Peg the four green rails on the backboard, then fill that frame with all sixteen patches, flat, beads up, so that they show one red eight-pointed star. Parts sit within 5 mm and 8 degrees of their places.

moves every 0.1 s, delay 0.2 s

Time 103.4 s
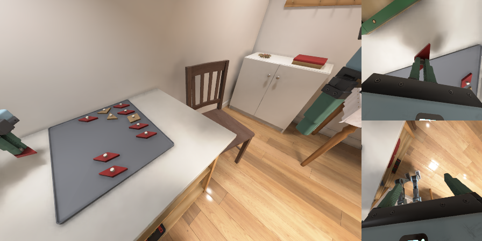C541 R570540289500600499600500500110e631519257 L359587306500600500487500599011e355542228 E500541

L459500466499507500500
L458500466499508500500
L458500466500508500500e499502475
L458501466500508500500e499503477
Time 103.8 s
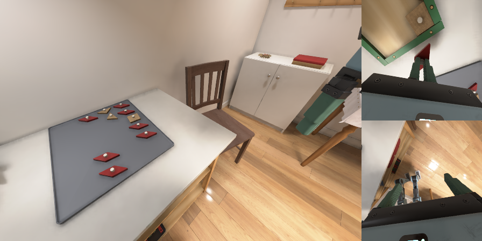C541 R570540289500600499600500500110e631519257 L339587289500600499500501600011e354542215 E500541

L461503468500507500500e500504480
L464506471500506501500
L470511475500506501500
L475513480500505500500
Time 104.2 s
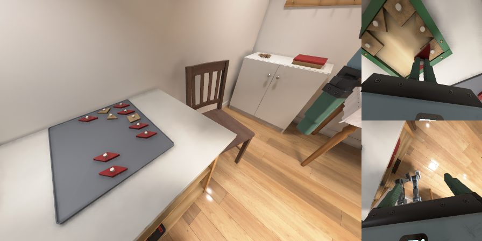C541 R570540289500600499600500500110e631519257 L324588277500600500510500600011e354543206 E500541

L483512486500503500500
L489509491
L495505496500501501500
L498502499
